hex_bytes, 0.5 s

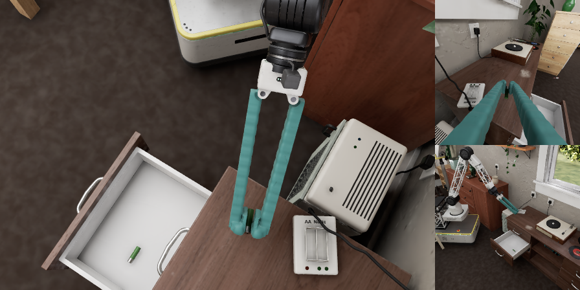R 68 814 72, -16 56 -81, -98 -1 19, 10. Camera 1486, 1 96 27, 100 -1 0

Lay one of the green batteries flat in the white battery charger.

89022F7F392F8B6734F5D
